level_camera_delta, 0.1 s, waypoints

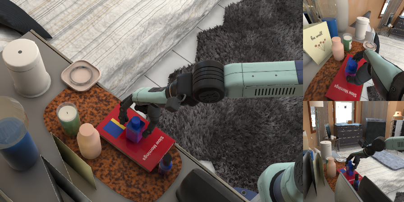R 6 855 414, -29 87 -41, -81 0 58, 50, tips 15 14 124, 24 79 125, 7 79 125, -10 40 62, -22 39 57. Camera 931, 5 87 50, 100 -6 0

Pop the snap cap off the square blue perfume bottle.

R500501499500500500499t500500500i500500500m500500500r500500500l500502501
